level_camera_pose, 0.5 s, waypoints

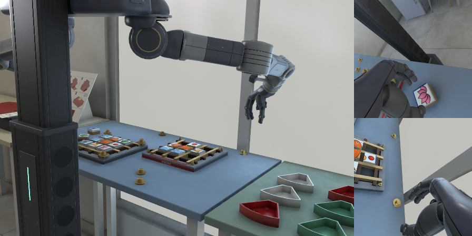R 313 317 1383, 0 100 0, -40 0 92, 50, tips 15 14 125, 24 78 125, 7 79 126, -10 40 66, -21 39 60. L -535 431 1514, 0 100 0, -17 0 99, 49, tips 16 -14 124, 24 -79 125, 7 -79 126, -10 -40 66, -22 -39 60. Base. Camera 491, 1 23 97, 100 -2 0
R578579596500600500460500592050t500500500i500500500m500500500r500500500l500500500 L366608629500600500483500599049t500500500i500500500m500500500r500500500l500500500 B500500500

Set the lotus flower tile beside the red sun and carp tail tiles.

R578579596500600500460500591050t499500500i500501500 L366616628500600500483500599049i500501500
